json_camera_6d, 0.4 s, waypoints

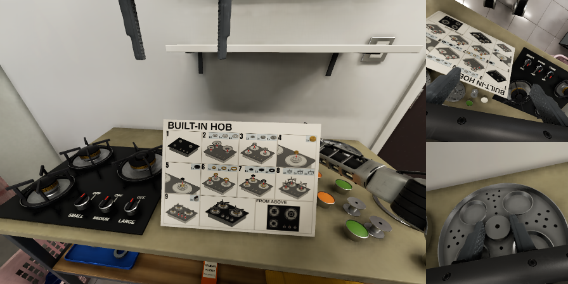R 351 24 752, 5 3 100, 100 3 -5, 39. L -46 -136 234, 0 85 53, -99 7 -12, 110. Base. Camera 442, 0 -85 -53
{"right": {"position": [0.351, 0.024, 0.752], "rotation": [0.029, -0.999, 0.026, 0.998, 0.027, -0.050], "gripper": 0.039}, "left": {"position": [-0.046, -0.136, 0.234], "rotation": [0.140, 0.521, -0.842, -0.990, 0.072, -0.120], "gripper": 0.110}, "base": [0.000, 0.000, 0.000]}

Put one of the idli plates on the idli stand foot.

{"right": {"position": [0.436, 0.023, 0.632], "rotation": [0.262, -0.965, -0.035, 0.875, 0.252, -0.413], "gripper": 0.000}, "left": {"position": [-0.046, -0.136, 0.233], "rotation": [0.140, 0.522, -0.842, -0.990, 0.073, -0.119], "gripper": 0.110}, "base": [0.000, 0.000, 0.000]}
